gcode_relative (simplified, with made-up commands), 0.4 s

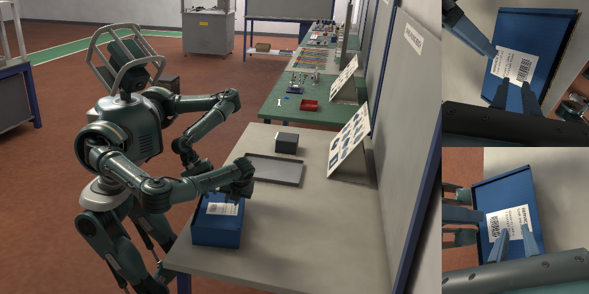R 453 -61 132, -27 41 -87, 96 21 -20, 25. L 364 -32 130, 54 -5 -84, -83 -19 -52, 24. Base. Camera 749 -1228 903, -25 87 -42, 96 28 1

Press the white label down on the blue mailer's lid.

T1 G91 G1 X-6.6 Y-58.6 Z26.2 A1.4 B-7.7 C-2.0 S56.8
T2 G91 G1 X13.2 Y56.9 Z27.5 A-5.5 B8.1 C-2.1 S56.7
